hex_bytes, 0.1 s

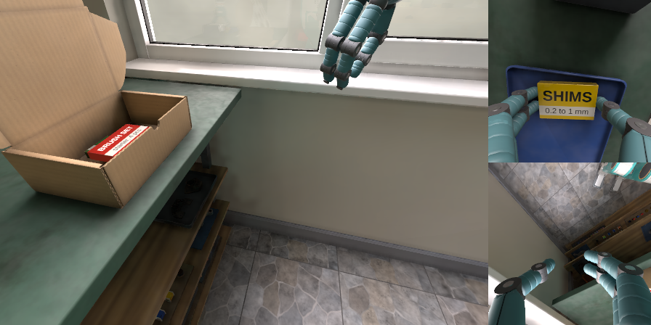R 157 92 344, -11 99 11, -74 -1 -68, 43, tips 0 -31 146, 12 30 147, -12 29 147. L -634 214 75, 0 100 0, 99 0 -17, 82, tips 0 47 146, 12 -53 147, -12 -52 147. Base. Head -27 38. Camera 1034, 0 62 79, 100 0 0

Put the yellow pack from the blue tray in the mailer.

800800800800800800A868008008008008008008008008008008008008008008007998007E37FF80081280A800813804800800800800800
